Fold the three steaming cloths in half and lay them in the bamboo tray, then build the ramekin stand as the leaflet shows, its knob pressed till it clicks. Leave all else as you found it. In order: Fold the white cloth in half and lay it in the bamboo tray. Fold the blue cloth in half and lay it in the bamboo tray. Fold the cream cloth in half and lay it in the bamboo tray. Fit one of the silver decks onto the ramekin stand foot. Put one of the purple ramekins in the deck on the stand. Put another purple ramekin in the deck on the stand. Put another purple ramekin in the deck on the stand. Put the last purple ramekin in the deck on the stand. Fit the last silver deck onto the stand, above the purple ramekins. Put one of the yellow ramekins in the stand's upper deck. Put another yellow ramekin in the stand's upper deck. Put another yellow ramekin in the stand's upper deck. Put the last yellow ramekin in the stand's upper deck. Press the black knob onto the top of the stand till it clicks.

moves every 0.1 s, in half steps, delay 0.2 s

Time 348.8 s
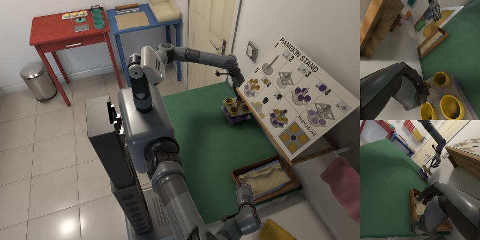C550 R565763353513597523509476597058t517510624i527584625m506584624r484584621e511660280 L583742499517598507448503585023t517471623i525432624m506432624r486438621e477684522

Lt503484495i499511497
Lt503481494i499512496m500506498
Lt504480494i499513496
Lt504479494
Lt503484496i499510498m500505499
L499498498t501495499i500503500m500502500
Lt500501500i500500499m500499500
L500500500i500499500r500499500
Lt500501500i500498500m500498500r500497500
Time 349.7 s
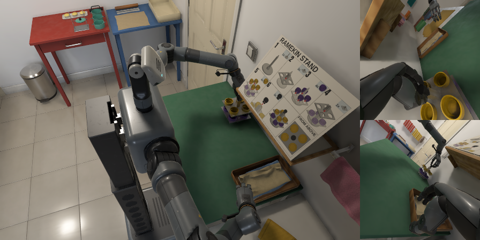C550 R565763353513597523509476597058t517510624i527584625m506584624r484584621e511660280 L583742499517598507448503585024t517472624i525432625m506432625r486438621e477684522

L498500501t500502500i500498500m500498500r500496500
Lt500506500i500495500m500494500r499493500
Lt500507500r499490500
hold
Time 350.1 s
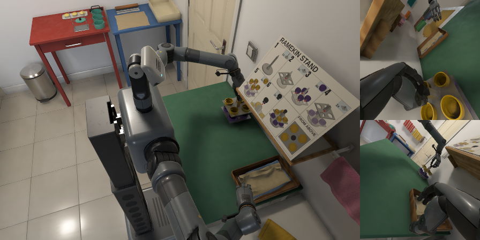C550 R565763353513597523509476597058t517510624i527584625m506584624r484584621e511660280 L583742499517598507448503585029t517475624i526429625m506430625r486434621e477684522

hold
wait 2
Lt500502500i500498500m500499500r500498500
Lt500506500i501495500m500495500r500495500
Lt500505500
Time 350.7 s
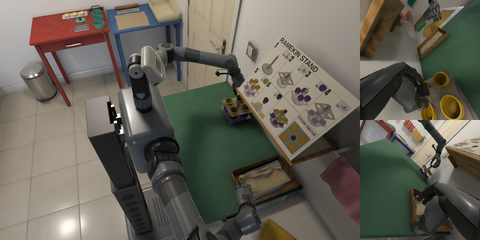C550 R565763353513597523509476597058t517510624i527584625m506584624r484584621e511660280 L583742499517598507448503585039t517481624i526426625m506425625r485425621e477684522

hold
hold
hold
Lt500502500i500498500m500499500r500498500
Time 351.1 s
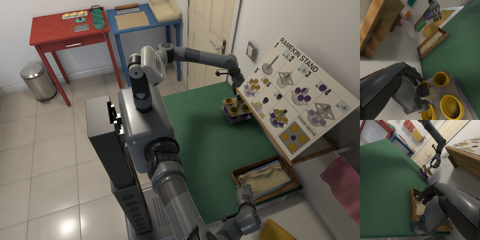C550 R565763353513597523509476597058t517510624i527584625m506584624r484584621e511660280 L583742499517598507448503585049t517486624i527421625m506420625r484420621e477684522

Lt500503500i500497500m500498500r500497500
Lr500498500
Li500499500
Lt500501500i500499500m500498500r500499500
L499492498
L497480499t500502500i500498500m500498500r500497500
L491466500500498500500t500504500i500497500m500497500r500496500e489476506
L480460501500496500500t500503500m500498500r500498500
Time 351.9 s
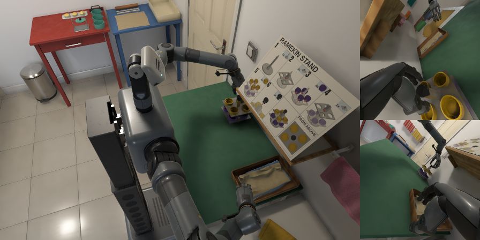C550 R565763353513597523509476597058t517510624i527584625m506584624r484584621e511660280 L583741499517598507448503585055t517489624i527418625m506417625r484418621e477684522

L461470503502490499500t500506500i501494500m500495500r500495500
L442488506503484501500t500502500i500498500m500498500r500498500
L434496508503482501500t500507500i501493500m500493500r499493500
L431498507503482501500t500503500i500498500m500497500r500497500
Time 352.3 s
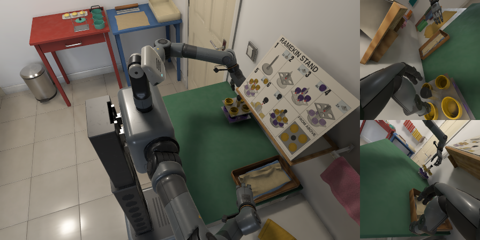C550 R565763353513597523509476597058t517510624i527584625m506584624r484584621e511660279 L579734499517598508445503583062t516493624i527414625m506414625r484414621e471678524

L431498507503484501500t500508500i501493500m500492500r499493500
L432498509502484499500t500503500i500497500m500497500r500497500
L433502511502482499500t501507500i501492500m500493500r499493500
L434504512501482502500t501503500i500497500m500497500r500497500
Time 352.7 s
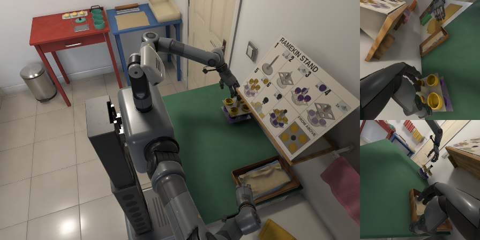C550 R565763353513597523509476597058t517510624i527584625m506584624r484584621e511660279 L564733501515598513434501575074t516499624i528409625m506408625r483408621e456669525

L435508514501484502500t500506500i501494500m500493500r499494500
L436510516500484500500i500497500m500496500
L436514516500484500500t500504499i500496499m500495499r500495500
L436514516500486500500t500503499i500498499r500496500
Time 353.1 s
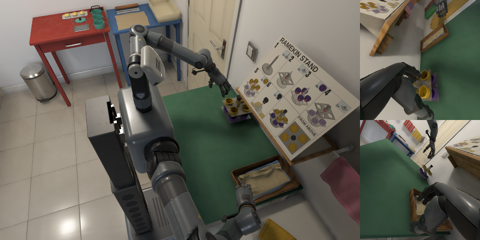C550 R564763353513597523509476597058t517510624i527584625m506584624r484584621e511660279 L550734504514598516425500566087t517505624i528401625m506402625r483402621e443657522

L437514518501486502500t500503499i500497499m500496500r500496500
L437516518501484502500t500501500i500499500m500499500r500499500
L439514517498486501500t500503499i500497499m500497500r500498500
L445512516498488501500t501500500i500500501m500501500r500501500
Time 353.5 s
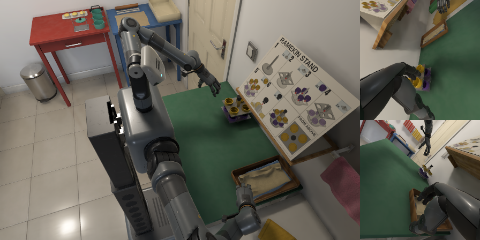C550 R565763353513597523509476597058t517510624i527584625m506584624r484584621e511660279 L536737508512598517418500557096t516510623i529397624m506396624r482396621e434645516

L461510512500490500500t501502499i500498499m500497500r500498500
L474508507501492502500m500498500
L487504505
L496500502500500500500
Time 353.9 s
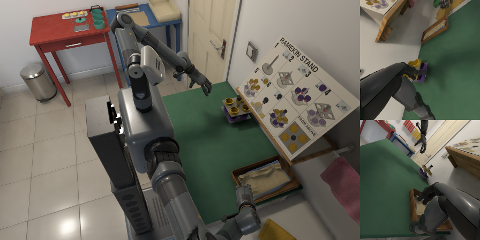C550 R564763353513597523509476597058t517510624i527584625m506584624r484584621e511660279 L524740511511598518413501549096t517512622i529395624m506395624r482395621e430637509

hold
hold
R498494496t500498500i500502500m500502500r500502500
R495486496t500497500
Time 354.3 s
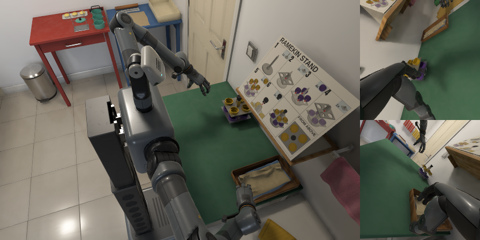C550 R565763353513597523509476597058t517510624i527584625m506584624r484584621e511660279 L523740511510598518412500548096t517513622i529398625m506393624r482393621e429636508

R490478494t500494500i501506500m500506500r499506500
R487470489t500498500i500502500m500502500r500502500
R488464486t500493500i501507500m500506500r499507500
R487462484t500497500i500503500m500503500r500503500
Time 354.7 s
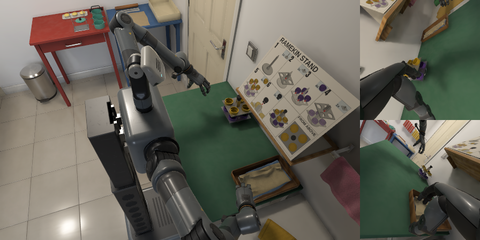C550 R563760352512596523509476597063t517507624i527586625m506587624r484587621e515651284 L523740511510598518412500548096t517513621i529398625m506393624r482393621e429636508

R484462483t500492500i501508500m500508500r499508500
R484462483t500497500i500503500m500503500r500503500
R487464484t500493500i501507500m500507500r499507500e484456529
R487466489t500497500i500503500m500503500r500503500e478466518
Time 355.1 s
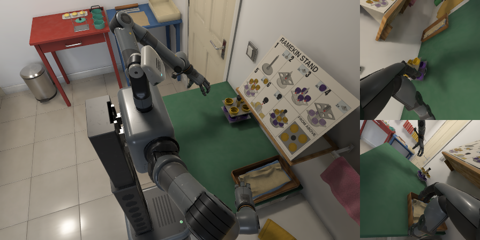C550 R561752349513596523509476597075t517501624i528593625m506593624r483593621e516635293 L523740511510598518412500548096t517513621i529398625m506393624r482393621e429636509

R491474491t500492499i500505500m500508500r499508500e481478510
R494486492t501492498i501506499m500509500r499507500e488488504
R497494495i501506499r499507499
Ri500504499
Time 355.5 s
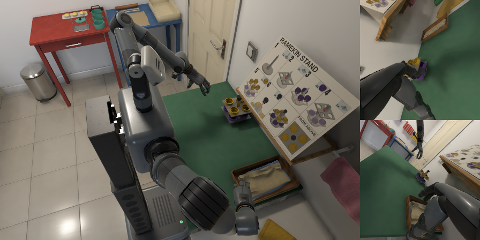C550 R558744346513597523510476597089t516494624i528599625m506599625r483600622e512627298 L523740512510598518412500548096t517513621i529398625m506393624r482393621e429636508

Ri500502499
Rt500499500r500501500
hold
hold
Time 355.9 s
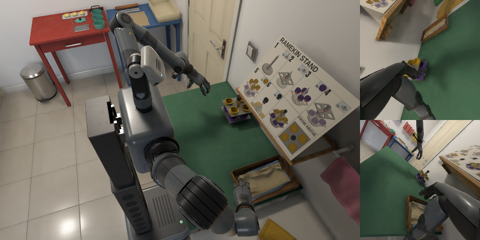C550 R558744346513597523510476597096t517488622i529605624m506607625r482606621e511626298 L523740511510598518412500548096t517513621i529398625m506393624r482393621e429636509

hold
hold
hold
hold
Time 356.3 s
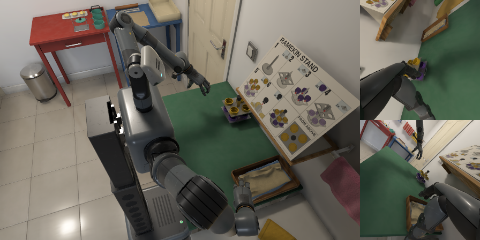C550 R558744346513597523509476597096t517487622i529602625m506607625r482607621e511627298 L523740511510598518412500548096t517513621i529398625m506393624r482393621e429636509

hold
hold
hold
hold
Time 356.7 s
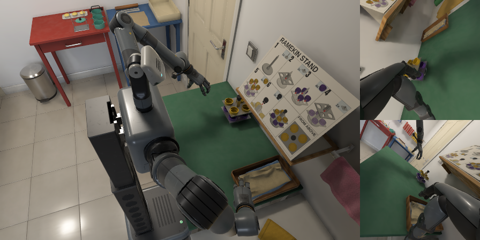C550 R558744346513597523509476597096t517487622i529602625m506607625r482607621e511627298 L523740511510598518412500548096t517513621i529398625m506393624r482393621e429636509

hold
hold
hold
hold
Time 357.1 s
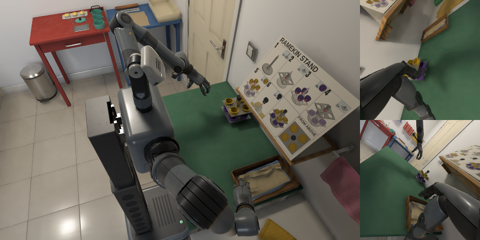C550 R558744346513597523509476597096t517487622i529602625m506607625r482607621e511627298 L523740511510598518412500548096t517513621i529398625m506393624r482393621e429636509

done
